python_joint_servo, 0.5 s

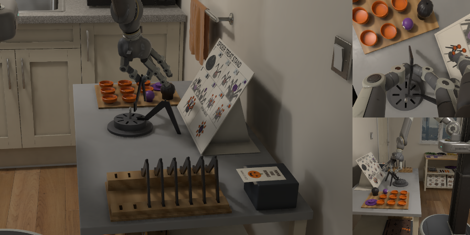R joints 18 47 22 120 50 7 -32, 564 104 152, 22 33 -92, 90 -43 6, 0, tips 0 -12 175, 30 95 176, 0 10 177, -30 100 175. Torso joints 919. Base. Camera 263 -1825 781, 20 91 -37, 98 -21 3
arm.servo_j([0.317, 0.823, 0.383, 2.091, 0.867, 0.115, -0.564])
arm.gripper.move(0.000)
arm.move_thumb(0.000, -0.012, 0.175)
arm.move_index(0.030, 0.095, 0.176)
arm.move_middle(0.000, 0.010, 0.177)
arm.move_ring(-0.030, 0.100, 0.175)
torso.move(0.919)
base.move(0.000, 0.000, 0.000)

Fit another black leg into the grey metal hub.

arm.servo_j([0.327, 0.851, 0.409, 2.100, 0.882, 0.061, -0.560])
arm.move_thumb(0.000, 0.014, 0.161)
arm.move_middle(0.000, -0.029, 0.152)
